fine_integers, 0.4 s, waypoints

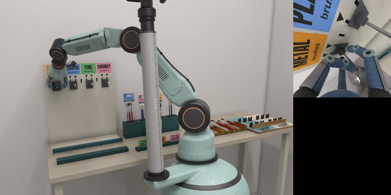R 573 429 1228, 71 2 -71, -71 10 -70, 32, tips 0 26 107, 20 11 146, -20 11 146. Base. Camera -741 577 1410, 87 -44 -20, -46 -89 -1
57275,42860,122816,-16672,18178,-6638,3219,0,2623,10716,2031,1114,14628,-1996,1119,14618,0,0,0

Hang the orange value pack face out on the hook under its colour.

47449,41186,124460,-12807,21657,-5319,3085,0,-2295,14539,2038,1215,14627,-2106,1221,14618,0,1,0
